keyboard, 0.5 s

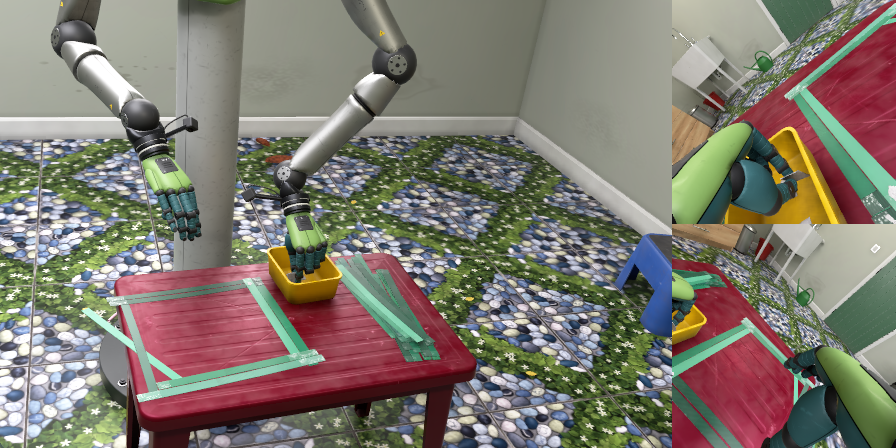R -227 738 1330, 10 99 -10, 64 -14 -76, 96, tips 15 -13 123, 21 104 125, 4 106 125, -12 107 122, -28 103 103. L 19 878 1392, 6 99 -13, -41 14 90, 0, tips 15 -36 123, 17 -49 124, 7 -43 69, -10 -41 61, -21 -40 55. Camera 1397, 5 47 88, 99 -11 0

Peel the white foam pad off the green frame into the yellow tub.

L> a1 f6 s1
